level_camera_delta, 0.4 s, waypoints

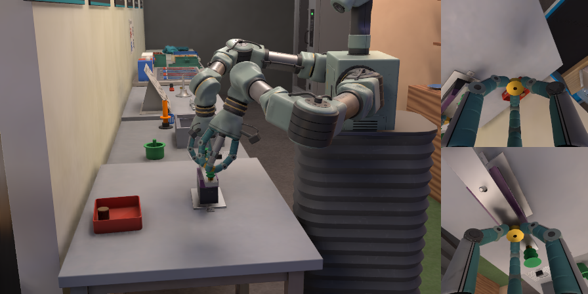R -52 460 1524, -1 100 10, -60 -9 80, 24, tips 0 -19 145, 18 9 147, -17 11 146. L -31 389 1237, -40 91 -9, -9 -14 -99, 24, tips 0 21 146, 17 -9 146, -18 -10 146. Base. Camera 579, 0 27 96, 100 1 0

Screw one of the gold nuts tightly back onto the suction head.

R500499500500613512485t500515494i475492487m520485487 L500500500500500500485t501486494i487512492m510508495 B500500500
